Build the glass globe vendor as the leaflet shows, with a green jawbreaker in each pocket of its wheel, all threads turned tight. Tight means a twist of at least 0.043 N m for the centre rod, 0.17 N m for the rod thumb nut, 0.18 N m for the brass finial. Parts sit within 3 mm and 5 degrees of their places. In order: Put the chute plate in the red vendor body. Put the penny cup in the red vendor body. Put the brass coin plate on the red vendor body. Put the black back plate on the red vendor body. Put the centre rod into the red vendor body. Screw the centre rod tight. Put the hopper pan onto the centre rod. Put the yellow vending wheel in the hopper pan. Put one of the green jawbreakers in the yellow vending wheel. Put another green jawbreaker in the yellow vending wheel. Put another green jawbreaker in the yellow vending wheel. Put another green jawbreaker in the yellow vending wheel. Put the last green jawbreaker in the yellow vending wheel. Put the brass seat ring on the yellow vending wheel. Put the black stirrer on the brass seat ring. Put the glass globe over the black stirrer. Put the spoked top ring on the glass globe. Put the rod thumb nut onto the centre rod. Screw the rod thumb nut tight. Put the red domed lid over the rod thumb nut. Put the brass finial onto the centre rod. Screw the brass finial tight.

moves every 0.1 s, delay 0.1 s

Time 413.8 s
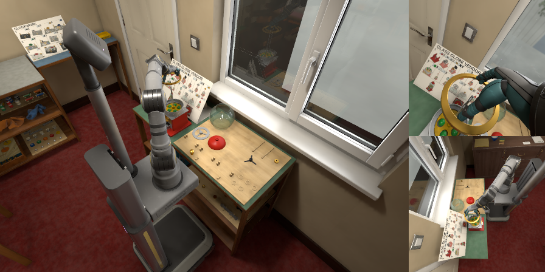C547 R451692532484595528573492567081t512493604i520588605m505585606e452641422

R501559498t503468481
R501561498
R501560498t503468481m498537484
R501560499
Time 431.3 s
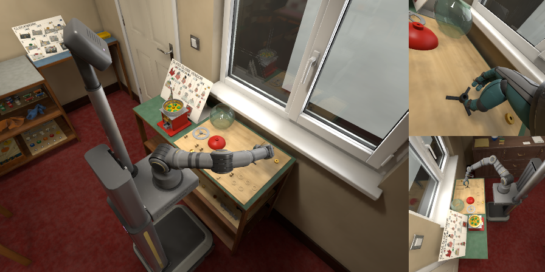C547 R570766453480598506529500596032t513517605i520562606m505561605e517687385

hold
R500503500
R499507501
R498514501
R497519501
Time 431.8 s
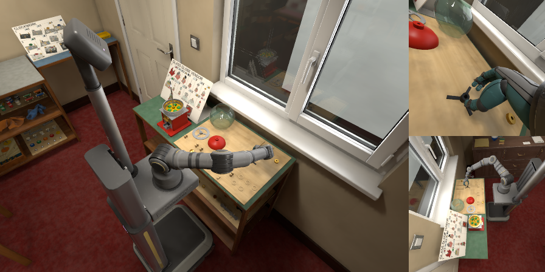C547 R570767453480598506529500596032t513517605i520562606m505561605e517688385

R497521501
R498518501
R499513501
hold
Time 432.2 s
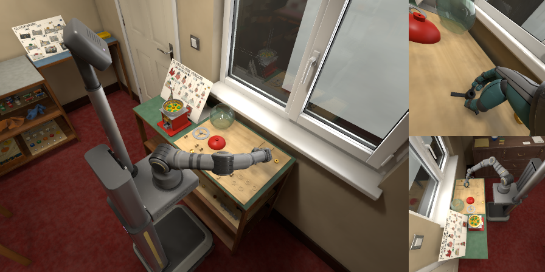C547 R569773453480598506529500596032t513517605i520562606m505561605e518691385

hold
R499501500
Rt500504499i500495499m500497500
Rt500507500i500493500m500495500
Rt500506500m500495500
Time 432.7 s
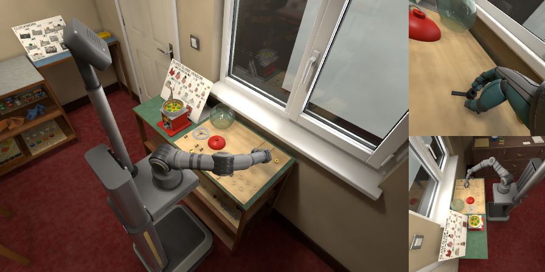C547 R569774453480598506529500596028t513519604i520559605m505560605e518691385

Rt500504500i500494500m500495500
Rt500504500i500493500m500495500
Rt500500499i500493500m500495500
Rt500499500i500493500m500495500
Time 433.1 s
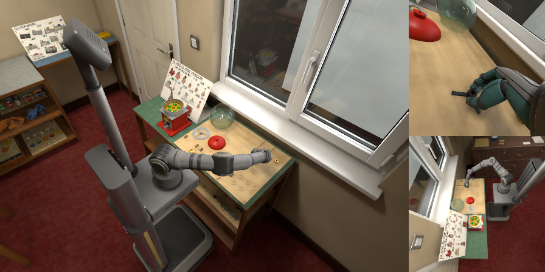C547 R569774453480598506529500596017t513524605i520552606m505554605e518691385

Ri500499499m500495500
Rm500495500
Rm500495500
Rt500504499i499497499m500499499
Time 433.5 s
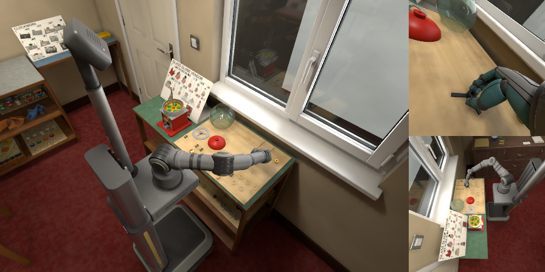C547 R569774453480598506529500596015t513521605i520551605m505548606e518691385

Rt501508498i499495499m500499498
Rt501512497i499493499m500497498
Rt501513497i499493498m500496498
Rt500509498i499495498m500497499
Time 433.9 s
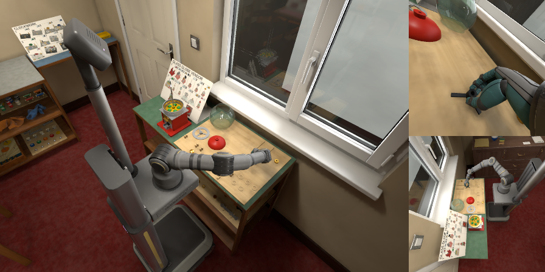C547 R569774453480598506529500596013t513523604i520549606m506548605e518691385

R500498501
R500494501
R500488501t501508498
R500482500
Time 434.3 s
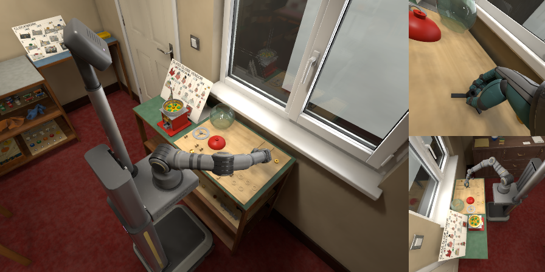C547 R569773454480598506529500596013t512523604i520549605m506548605e518690385

R501481500
R501484500
R500490500
hold
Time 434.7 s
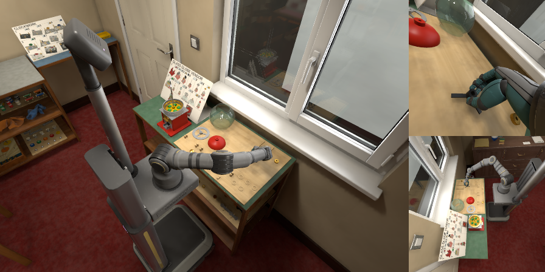C547 R569768454480598506529500596013t512523604i520549605m506548605e517687385

hold
R500499500
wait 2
R494496506
R487491514
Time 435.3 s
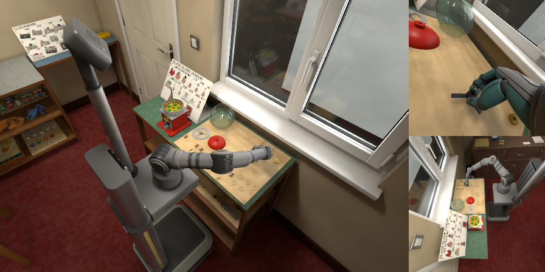C547 R569767453480598506529500596013t512523604i520549605m506548605e517687384

R474482527
R463474539
R454467548
R449462553t503509498i499495499
